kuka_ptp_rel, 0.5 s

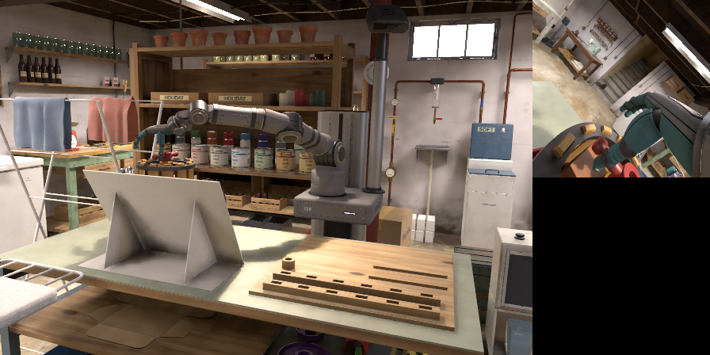R joints 13 64 -71 47 28 41 35, 523 -492 290, 8 -40 -92, 18 -90 40, 79, tips 13 -9 103, 18 83 105, 3 82 105. Torso joints 583. Base. Camera 1755 427 461, -91 -37 -17, -38 93 1

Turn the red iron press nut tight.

PTP_REL {A1 -5.40, A2 -3.77, A3 -1.59, A4 5.74, A5 -1.53, A6 0.25, A7 -0.89}
GRIP(59.6)
SET_thumb({thumb_x -0.5, thumb_y 3.3, thumb_z 0.3})
SET_index({index_x -1.0, index_y 0.8, index_z 0.0})
SET_middle({middle_x 0.0, middle_y 1.8, middle_z 0.0})
